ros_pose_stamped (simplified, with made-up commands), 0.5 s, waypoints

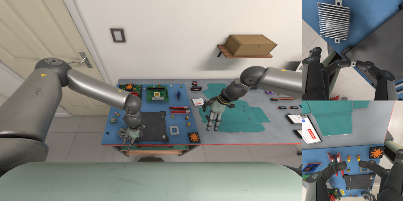R 427 -339 131, 0 16 -99, -100 -1 0, 26, tips 0 -23 129, 23 102 129, 0 21 131, -23 102 129. L 316 85 54, -3 3 -100, 71 -70 -4, 9, tips 0 16 129, 23 -83 143, 0 -11 131, -23 -84 143. Base. Head 0 54. Camera 128 -2 693, 58 0 -81, 0 -100 0
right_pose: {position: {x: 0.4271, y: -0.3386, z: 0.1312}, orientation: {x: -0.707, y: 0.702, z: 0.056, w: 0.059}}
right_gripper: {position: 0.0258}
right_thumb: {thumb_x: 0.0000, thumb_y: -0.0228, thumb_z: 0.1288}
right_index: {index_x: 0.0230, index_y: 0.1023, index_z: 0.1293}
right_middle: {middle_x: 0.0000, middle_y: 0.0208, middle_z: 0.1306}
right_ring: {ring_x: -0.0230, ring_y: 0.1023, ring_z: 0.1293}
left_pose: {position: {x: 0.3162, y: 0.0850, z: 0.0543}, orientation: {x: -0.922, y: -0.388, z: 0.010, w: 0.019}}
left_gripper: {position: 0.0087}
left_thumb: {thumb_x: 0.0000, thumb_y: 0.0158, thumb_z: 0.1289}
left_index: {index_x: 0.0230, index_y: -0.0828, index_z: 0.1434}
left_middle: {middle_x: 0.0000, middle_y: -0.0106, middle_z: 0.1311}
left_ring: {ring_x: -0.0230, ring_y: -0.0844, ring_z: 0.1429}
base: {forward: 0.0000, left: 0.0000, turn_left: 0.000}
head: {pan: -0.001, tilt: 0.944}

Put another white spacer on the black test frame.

right_pose: {position: {x: 0.4272, y: -0.3381, z: 0.1314}, orientation: {x: -0.707, y: 0.702, z: 0.056, w: 0.059}}
right_gripper: {position: 0.0257}
right_thumb: {thumb_x: 0.0000, thumb_y: -0.0227, thumb_z: 0.1288}
right_index: {index_x: 0.0230, index_y: 0.1022, index_z: 0.1294}
right_middle: {middle_x: 0.0000, middle_y: 0.0210, middle_z: 0.1307}
right_ring: {ring_x: -0.0230, ring_y: 0.1023, ring_z: 0.1294}
left_pose: {position: {x: 0.3165, y: 0.0861, z: 0.0425}, orientation: {x: -0.923, y: -0.383, z: 0.012, w: 0.015}}
left_gripper: {position: 0.0000}
left_thumb: {thumb_x: 0.0000, thumb_y: 0.0104, thumb_z: 0.1262}
left_index: {index_x: 0.0230, index_y: -0.0825, index_z: 0.1436}
left_middle: {middle_x: 0.0000, middle_y: -0.0023, middle_z: 0.1264}
left_ring: {ring_x: -0.0230, ring_y: -0.0880, ring_z: 0.1402}
base: {forward: -0.0001, left: -0.0002, turn_left: 0.000}
